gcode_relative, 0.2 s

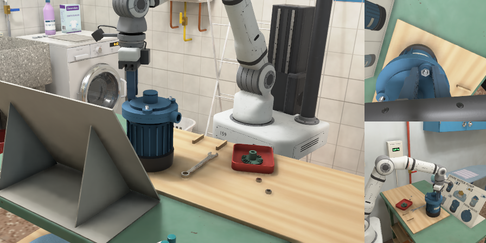R 618 0 198, 0 0 -100, -75 -66 1, 21. Base. Camera 1234 792 493, -67 -66 -35, -71 71 3

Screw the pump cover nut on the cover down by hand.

G91 G1 X-0.5 Y-0.8 Z-0.6 A0.5 B-0.1 C-0.3 S0.0
